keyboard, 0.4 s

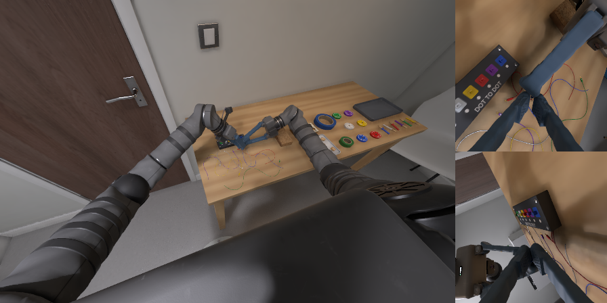R 83 566 481, -87 38 -31, 43 89 -13, 1. L 66 567 455, 59 80 9, 67 -42 -62, 5. Camera 618, 0 80 59, 100 0 0

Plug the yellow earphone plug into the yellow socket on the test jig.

R> d1 w2 i1 q1 x1 L> a3 r2 s2 j1 z7
